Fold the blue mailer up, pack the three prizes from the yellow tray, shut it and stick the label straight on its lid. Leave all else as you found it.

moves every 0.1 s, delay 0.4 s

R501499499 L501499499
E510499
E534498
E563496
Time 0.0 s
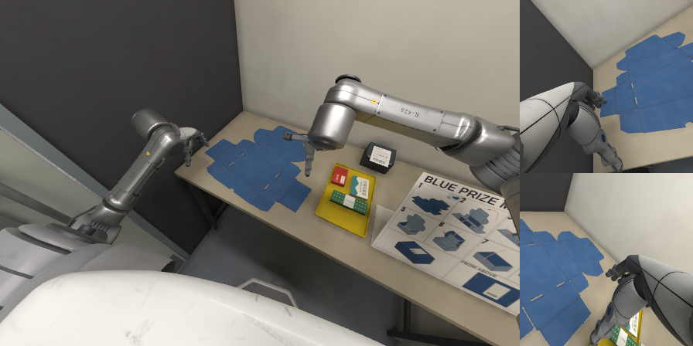C552 R546606350500600500530500595104t509490633i525612635m507613635r489613631e621555297 L442624375500600500469500405104t509510633i525388635m506387635r489387631e391617288 E517551

R500499498 E581495
E577495
E553497
hold
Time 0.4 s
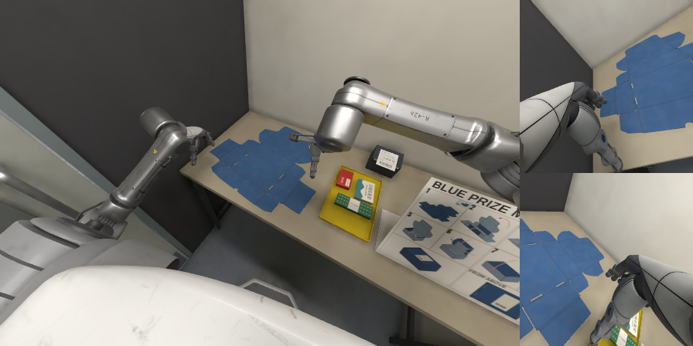C551 R558606345500600500540500592104t509490633i525612635m507613635r489613631e627555285 L457624380500600500460500408104t509510633i525388635m506387635r489387631e398617299 E523551

hold
hold
hold
hold
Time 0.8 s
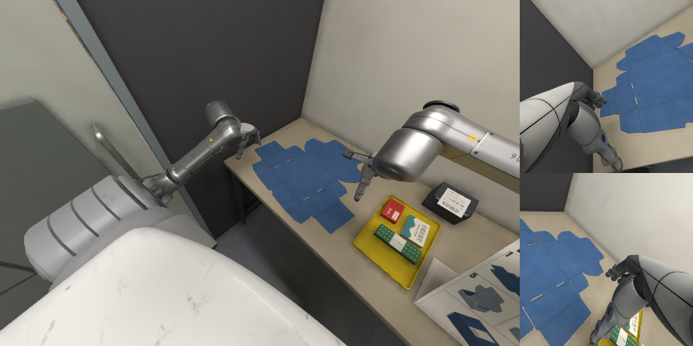C550 R586606327500600500562500578104t509490633i525612635m507613635r489613631e637555251 L498624387500600500438500422104t509510633i525388635m506387635r489387631e419618324 E538550

hold
L500498498
R500494499e500496500 L500493498e501495501
R500486499e500487500 L500485499e501486501
R500477498e500479500 L500477499e501478502
R500472498e500476500 L500472498e502476503
R500472498e500476500 L500472498e502477503
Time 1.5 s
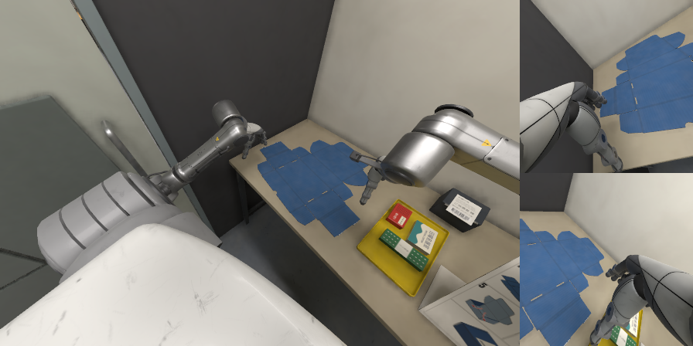C550 R587606326500600500563500577104t509490633i525612635m507613635r489613631e638555249 L500624387500600499437500423104t509510633i525388635m506387635r489387631e420617326 E539550

R500475499e500477500 L500474499e502477502
R500477499e500478500 L500477499e501477501
R500481498e500480500 L500480499e501479499
R500487498e500486499 L500487498e501484498
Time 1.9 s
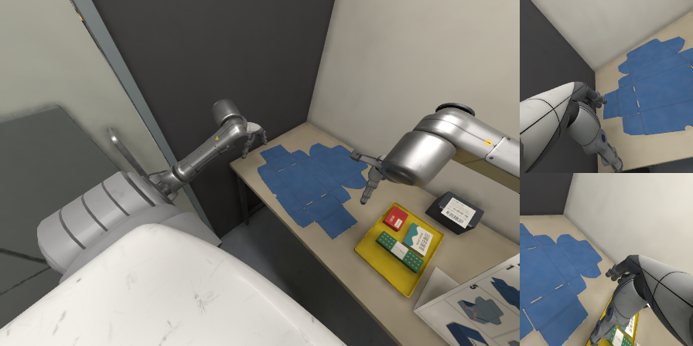C550 R587605326500600500563500577104t509490633i525612635m507613635r489613631e638553249 L500623387500600500437500423104t509510633i525388635m506387635r489387631e421616326 E539550

hold
hold
hold
hold
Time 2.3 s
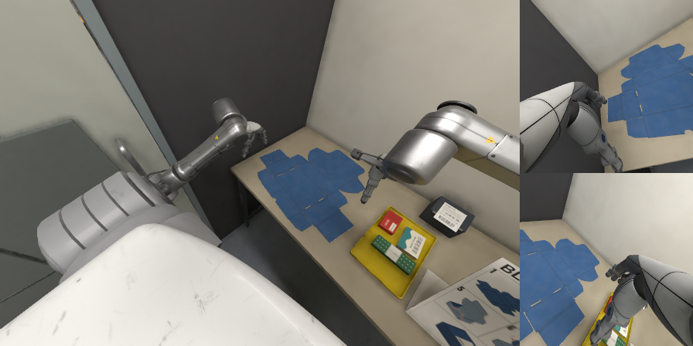C550 R587606326500600500563500577104t509490633i525612635m507613635r489613631e638554249 L500624387500600500437500423104t509510633i525388635m506387635r489387631e420617326 E539550

L500498499
R500499498 Le510508498
Le527521492
Le541529488
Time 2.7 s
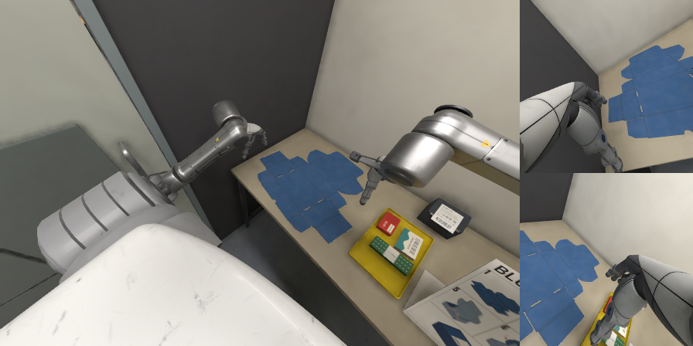C550 R587606326500600500563500577104t509490633i525612635m507613635r489613631e638555249 L500625387500600499437500423104t509510633i525388635m506387635r489387631e420618325 E539550

Le547529487
Le550525488
Le552521488
Le553517489
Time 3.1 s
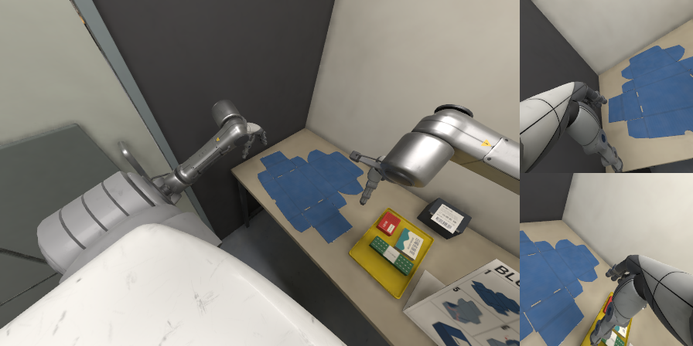C550 R587606326500600500563500577104t509490633i525612635m507613635r489613631e638555249 L500624387500600500437500423104t509510633i525388635m506387635r489387631e429625322 E539550

Le552513490
L500499498e536507494
Le517502499
hold
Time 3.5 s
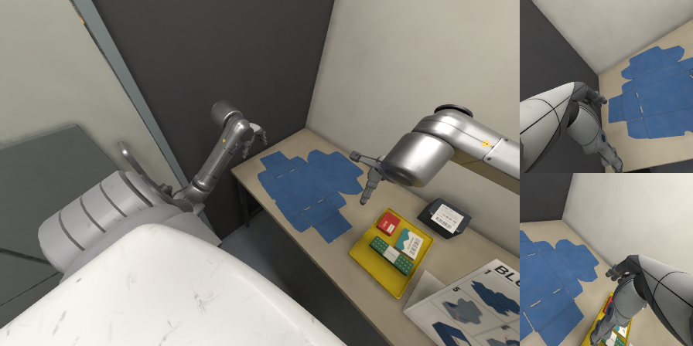C550 R587607326500600500563500577104t509490633i525612635m507613635r489613631e637555249 L500625387501600499436500423104t509510633i525388635m506387635r489387631e449634316 E539550

hold
hold
R493500499501499504500
R484500499503499508500 L501498499501500500500
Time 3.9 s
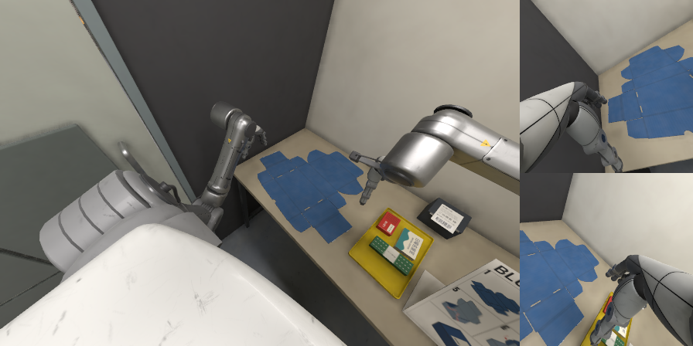C550 R587607326500600500563500577104t509490633i525612635m507613635r489613631e637555249 L500624387500600500436500423104t509510633i525388635m506387635r489387631e457636315 E539550

R470500499504498515500 L502497498501500499500
R457498498504497521500 L503497498501500499500
R444494497505496528500 L504497498501500499500
R437487496506497534500 L505497498502500500500
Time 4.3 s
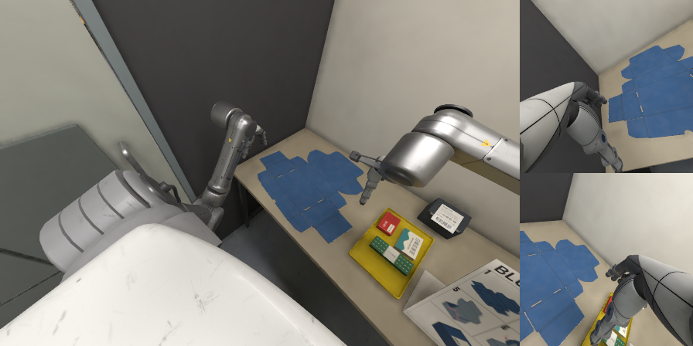C550 R585607326497600501563502578104t509490633i525612635m507613635r489613631e637557249 L500624387500600500436500423104t509510633i525388635m506387635r489387631e458636315 E539550

R436479495505497537500e491544495 L506497498
R439472493504498538500 L506497498502499499500
R445465491504499539500 L507497498
R450458489503499540500 L507496498502500499500
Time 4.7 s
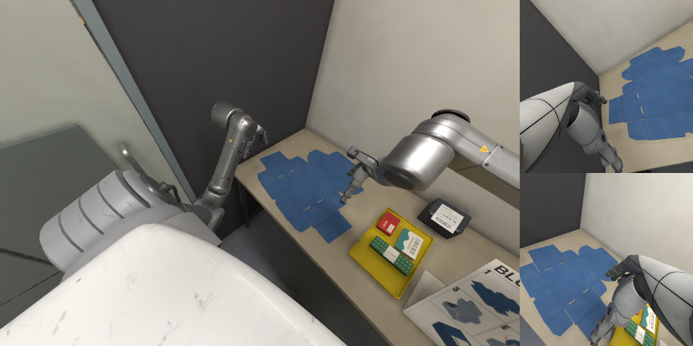C550 R565605326466594506557516581104t509490633i525612635m507613635r489613631e636568249 L501624387501600501436502423104t509510633i525388635m506387635r489387631e458636314 E539550

R458452488502500540500 L508495498502500499500
R466449488501500539500 L509495497503500499500
R474445487500500539500 L510495497503499499500
R481442486499500540500e474542493 L511495496503499499500
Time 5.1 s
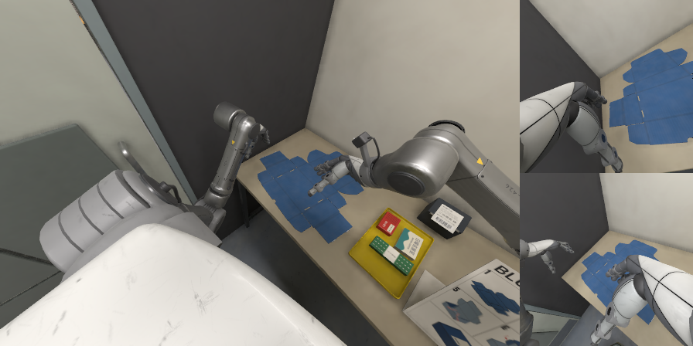C550 R539592324423563510541537584104t509490633i525612635m507613635r489613631e630584247 L504623387502600503437504422104t509510633i525388635m506387635r489387631e460636314 E539550

R491440486498500540500e472542493 L511494496503500499500
R499440485497499540500 L512494496503500498500
R508440485497498540500 L512493497503500498500
R515441485497498541500 L514493496503500498500
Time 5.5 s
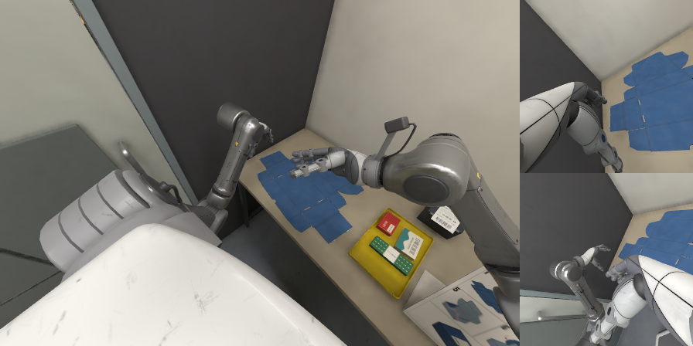C550 R525569320402515510517552584104t509490633i525612635m507613635r489613631e622599245 L508621387503600507438508422104t509510633i525388635m506387635r489387631e462637313 E539550

R524442484496497542500 L514492495504500498500
R532445484495497542500e476524492 L515492495504499498500
R540449483495495542500e484518490 L515491495504499497500
R547454483496494542500e490514488 L516491494504500497500
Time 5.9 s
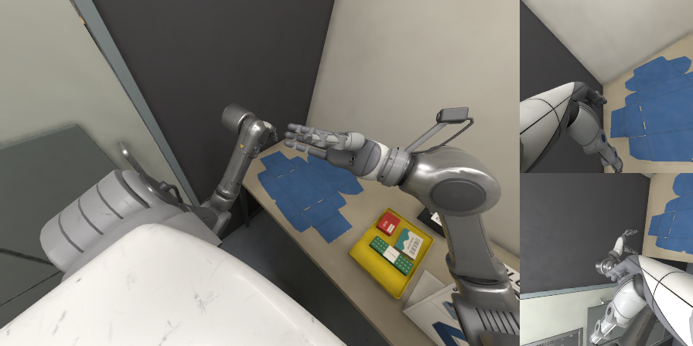C550 R526542314408462509485556582104t509490633i525612635m507613635r489613631e611613243 L513619386506599511438512422104t509510633i525388635m506387635r489387631e465637313 E539550

R553460483496493542500e487516488 L515491493504500497500
R557466483496492542500e473521494 L515491493504500497500e501500501
R560473483496491541500e459525499 L514491494504500497500e493498505
R562479483497490541500e455523502 L513491494504501497500e495498504
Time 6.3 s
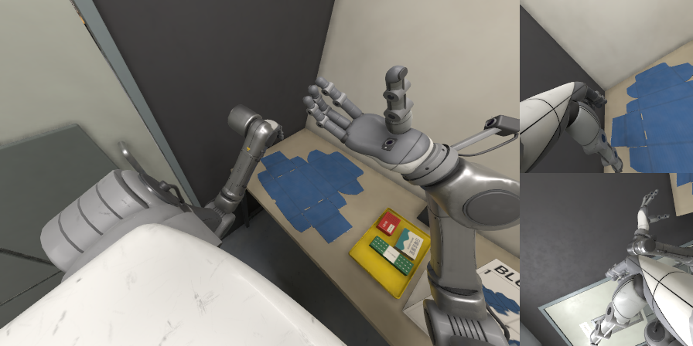C550 R541519308443419509451543576104t509490633i525612635m507613635r489613631e605620240 L519616385509598517439519423104t509510633i525388635m506387635r489387631e469637311 E539550

R564486483499489541500e456519502 L513490493504501497500e503499500
R566492483500488541500e458516503 L514490492503500497500
R567500483501487541500e458513505 L515490492503500497500
R567506483502486541500 L515490492504500497500
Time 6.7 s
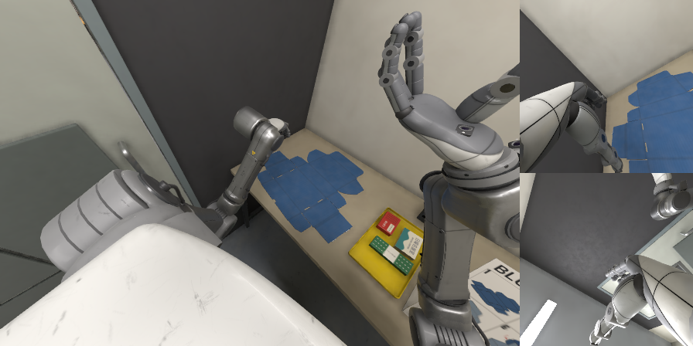C550 R566505302494401511427512567104t509490633i525612635m507613635r489613631e594627238 L525613383513597522440525424104t509510633i525388635m506387635r489387631e468637312 E539550

R564513485503486540500 L514490492504501496500e499500501
R561517487504487539500 L513490492504501496500e492498506
R556524490504487538500 L511490492504501497500e494498505
R553529493503487538500e493503497 L511490492503501497500e503499501
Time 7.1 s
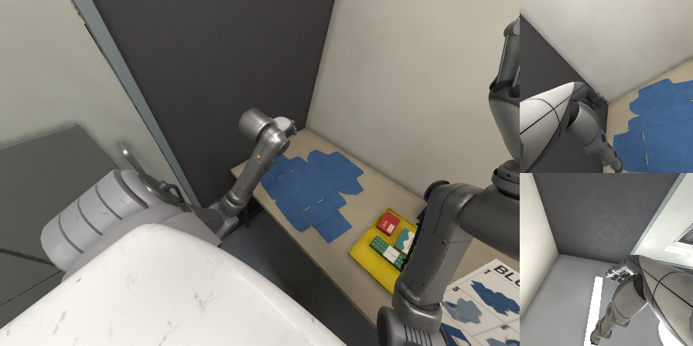C550 R595504296545412515421469554104t509490633i525612635m507613635r489613631e580632239 L531609380517595526441531426104t509510633i525388635m506387635r489387631e471637311 E539550

R550536497502487538500e514504484 L512490492503501496500e507500498
R548542500501487538500e532505473 L512491492503500497500
R540548505499487538500e540503466 L510491492503500497500
R532552509496488537500e546499461 L509492492502501497500
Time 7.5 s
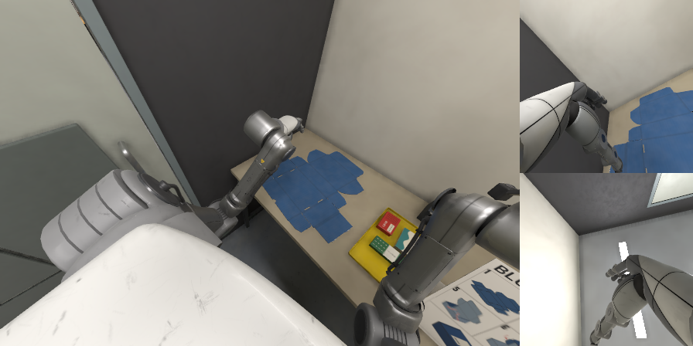C550 R621513292580445525440429537104t509490633i525612635m507613635r489613631e573634239 L537605378521593531442538428104t509510633i525388635m506387635r489387631e470637312 E539550

R523557512494488537500e542496463 L507492493502501497500e501499501
R515560513492488536500e525497474 L507493494502501498500e497498505
R506564514489488536500e509500485 L506493494502500498500e495497507
R498565513487488535500e500502492 L505494495502500498500e495498506
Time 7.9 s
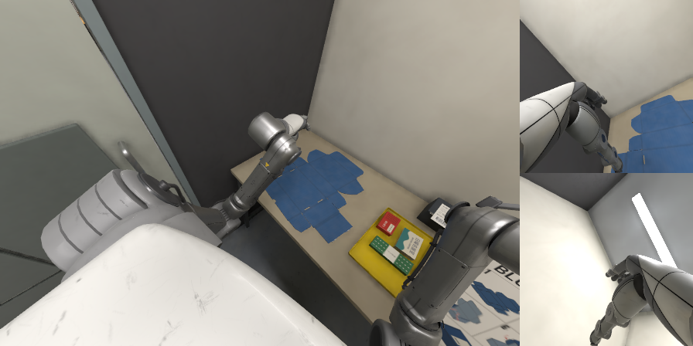C550 R639533294591492541478407529104t509490633i525612635m507613635r489613631e587635226 L541602375526590535443543430104t509510633i525388635m506387635r489387631e472637311 E539550

R490564509486489533500e498502494 L504494495502501498500e498499503
R485561505485490531500 L504495495502501498500e501500501
R484553500485492527500 L504495495
R485545496486495523500 L504496496501500498500
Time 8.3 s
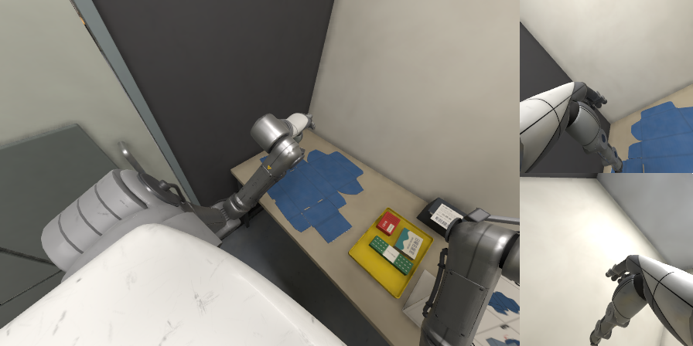C550 R645560301575540553519410540104t509490633i525612635m507613635r489613631e593636218 L544599373528588537444547431104t509510633i525388635m506387635r489387631e471636313 E539550

R488532494489497516500 L503496497
R492521494492499511500 L502497497501501499500
R496509495 L501497497
hold
